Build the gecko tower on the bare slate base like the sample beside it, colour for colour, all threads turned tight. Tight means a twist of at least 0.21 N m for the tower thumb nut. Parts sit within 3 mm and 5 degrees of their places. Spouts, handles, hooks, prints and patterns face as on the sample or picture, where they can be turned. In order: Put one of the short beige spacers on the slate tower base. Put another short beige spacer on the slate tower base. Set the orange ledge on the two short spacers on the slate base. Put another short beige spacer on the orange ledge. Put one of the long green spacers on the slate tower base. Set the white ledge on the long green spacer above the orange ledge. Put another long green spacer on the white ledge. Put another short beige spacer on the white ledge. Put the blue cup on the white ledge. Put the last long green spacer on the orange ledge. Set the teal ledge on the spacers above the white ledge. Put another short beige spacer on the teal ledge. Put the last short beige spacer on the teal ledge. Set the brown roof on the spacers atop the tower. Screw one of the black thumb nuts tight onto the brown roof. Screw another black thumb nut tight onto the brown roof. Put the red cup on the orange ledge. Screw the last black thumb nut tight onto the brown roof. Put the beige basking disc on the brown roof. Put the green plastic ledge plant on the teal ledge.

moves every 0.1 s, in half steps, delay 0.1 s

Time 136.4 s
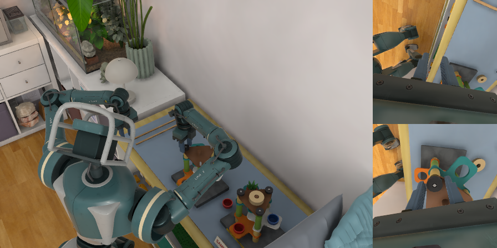C543 R488813553500600500553500585040e526755489 L424804563500600500579499562025e352764578

R500500500502396499500
R500500500500396500500
R500500500500420500495
R498500501500466500500
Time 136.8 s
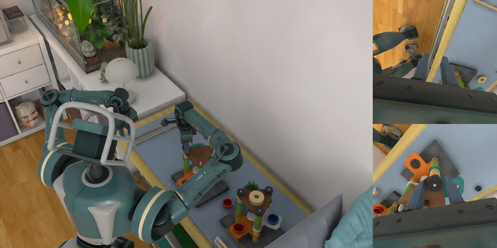C543 R488813553500600500479500598040e527758489 L424804563500600500579499562025e352764578

R500502500500504500495
R500500500500524500495
R500500500500546500495
R500500500500578500495e495482498
